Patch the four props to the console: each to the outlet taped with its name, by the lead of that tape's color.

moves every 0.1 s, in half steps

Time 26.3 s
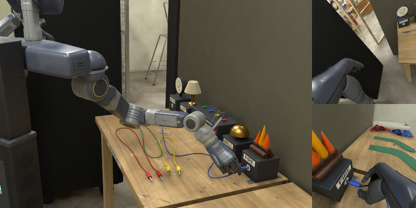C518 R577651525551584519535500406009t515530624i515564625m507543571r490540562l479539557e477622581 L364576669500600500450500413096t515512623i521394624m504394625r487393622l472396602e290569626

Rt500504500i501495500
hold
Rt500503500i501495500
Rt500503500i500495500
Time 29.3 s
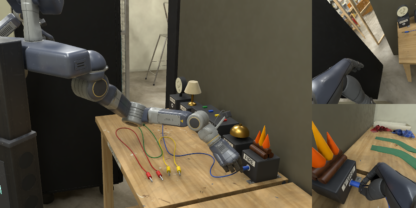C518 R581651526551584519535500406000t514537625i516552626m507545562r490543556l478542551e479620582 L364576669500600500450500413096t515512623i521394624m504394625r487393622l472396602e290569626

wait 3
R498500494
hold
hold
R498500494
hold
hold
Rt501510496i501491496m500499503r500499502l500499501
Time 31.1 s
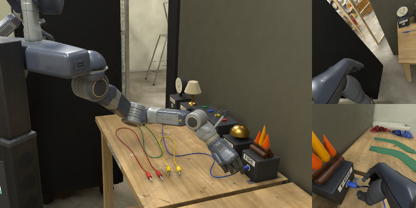C518 R579650524551584519535500406016t515526624i515568626m507544573r490540566l478539559e479621582 L364576669500600500450500413096t515512623i521394624m504394625r487393622l472396602e290569626

R468450495500498500500
R458454523500490500500
R452468558501480502500
R453486581501474502500
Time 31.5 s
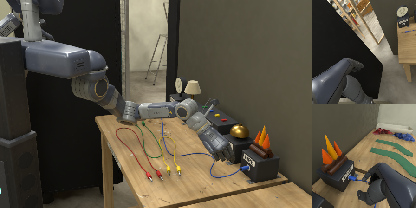C518 R569640533548584524544500410015t515526624i515568626m507544574r490540566l478539559e472621586 L364576669500600500450500413096t515512623i521394624m504394625r487393622l472396602e290569626

R455496593501472502500e429512522
R457500597499472503500e428510518
R457500597499472503500e429512511
R458502594501472502500e431512506
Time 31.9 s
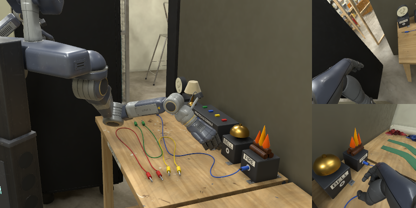C518 R559640555541585533562500422015t515526624i515568626m507544574r490540566l478539559e457624589 L364576669500600500450500413096t515512623i521394624m504394625r487393622l472396602e290569626

R459502596501472502500
R459500596501470502500
R457500597501470502500
R457502597501472502500
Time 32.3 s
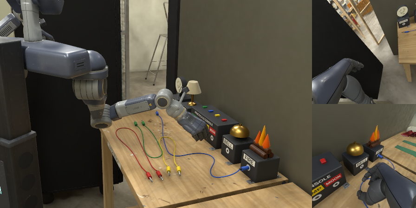C518 R550641577533585541577501437015t515526624i515568626m507544574r490540566l478539559e443626589 L364576669500600500450500413096t515512623i521394624m504394625r487393622l472396602e290569626

R459500598501472502500
R459500598501472502500
R459500598501472502500e462494498
R459500596501470502500e468494500
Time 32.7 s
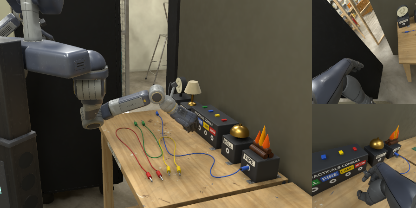C518 R540641599522586546589501454015t515526624i515568626m507544574r490540566l478539559e433626587 L364576669500600500450500413096t515512623i521394624m504394625r487393622l472396602e290569626

R459500596501470502500e472494500
R459502598501472502500
R459502598501474502500
R459502596500474500500
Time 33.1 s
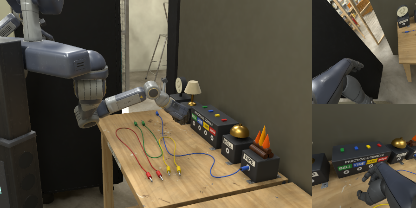C518 R530641621511586550596502474015t515526624i515568626m507544574r490540566l478539559e428625587 L364576669500600500450500413096t515512623i521394624m504394625r487393622l472396602e290569626

R459504596500474500500
R459504598501476502500
R459506598501476502500e492484512
R459508596500476500500e494482513
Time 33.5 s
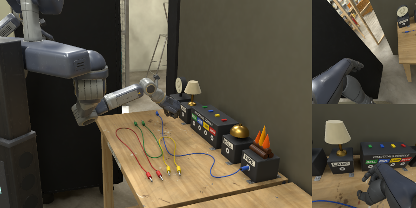C518 R521643643501586550600503492015t515526624i515568626m507544574r490540566l478539559e425622589 L364576669500600500450500413096t515512623i521394624m504394625r487393622l472396602e290569626

R459506596500478500500
R459508596500478500500
R461508597500478500500
R462508593501478502500
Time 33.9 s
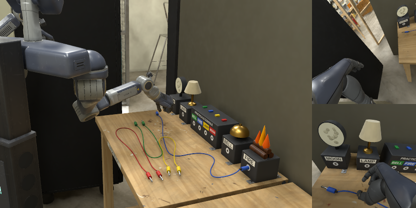C518 R512645665493587549600503509015t515526624i515568626m507544574r490540566l478539559e426619592 L364576669500600500450500413096t515512623i521394624m504394625r487393622l472396602e290569626

R463506586501480502500
R473504567502484499500
R481502544502490499500
R491498521
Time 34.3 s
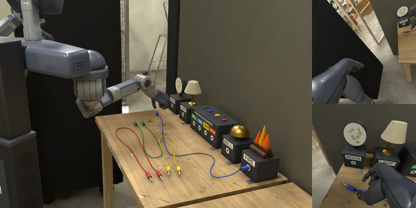C518 R506646678488587548598503519015t515526624i515568626m507544574r490540566l478539559e429615595 L364576669500600500450500413096t515512623i521394624m504394625r487393622l472396602e290569626

R497498503500498500500
hold
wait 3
R501498497
R504498499
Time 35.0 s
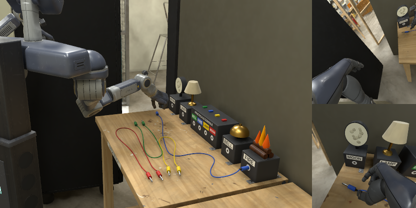C518 R506646678487587548598503520015t515526624i515568626m507544574r490540566l478539559e429615595 L364576669500600500450500413096t515512623i521394624m504394625r487393622l472396602e290569626

hold
hold
hold
R496508512501504502500
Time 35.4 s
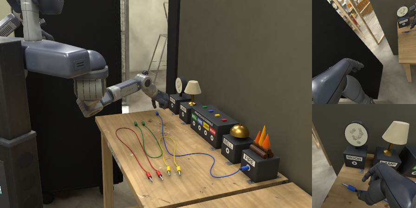C518 R506646679487587548598503519015t515526624i515568626m507544574r490540566l478539559e430615595 L364576669500600500450500413096t515512623i521394624m504394625r487393622l472396602e290569626

R492518529501510502500
R491528536500512500500
R490536534502510499500
R494542522502506499500e512500502
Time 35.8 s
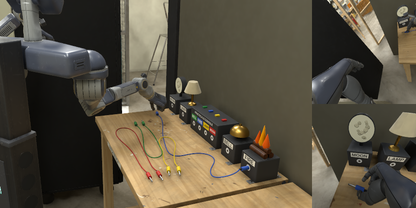C518 R504653687491586549599504512015t515526624i515568626m507544574r490540566l478539559e432614597 L364576669500600500450500413096t515512623i521394624m504394625r487393622l472396602e290569626

R499540507
R501528497
R500518496
R501508497
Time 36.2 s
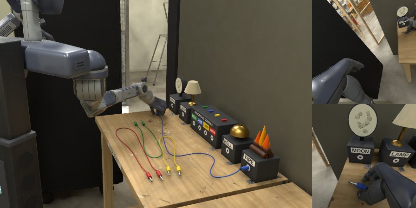C518 R504658687492586550599503511015t515526624i516567625m507544574r490540566l478539559e433615596 L364576669500600500450500413096t515512623i521394624m504394625r487393622l472396602e290569626

R499506496i499500500
hold
hold
Rt500504500i500496500
